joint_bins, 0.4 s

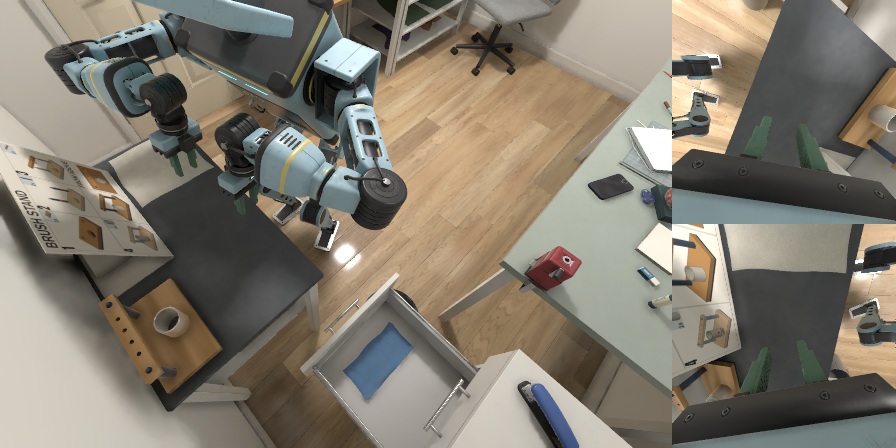R joints 124 20 -81 121 84 -99 9, 416 -35 904, 21 1 -98, -98 -1 -21, 36. L joints 124 48 -80 134 87 -97 -5, 413 179 902, 19 0 -98, 98 0 19, 36. Torso joints 319. Base. Camera 664 584 1567, -43 -24 -87, -54 84 3

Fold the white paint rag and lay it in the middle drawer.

128 128 128 127 128 128 127 84 128 128 128 127 128 128 127 82 128 104 99 91
